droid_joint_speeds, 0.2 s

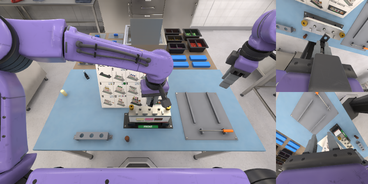R joints 144 74 56 113 -25 -127 26, 420 -347 346, 0 0 -100, -83 56 0, 36. L joints 130 6 66 103 -30 -80 109, 378 -58 261, 0 0 -100, 11 -99 0, 15. Torso joints 813. Base. Head 0 55. Camera 122 0 694, 58 0 -82, 0 -100 0

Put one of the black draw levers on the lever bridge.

[-0.01, 0.00, 0.00, 0.00, -0.01, 0.01, -0.01, 0.62, 0.05, -0.50, -0.09, -0.40, 0.21, 0.11, 0.62, 1.00, 0.002, 0.000, 0.000, 0.00, 0.00, 0.00]
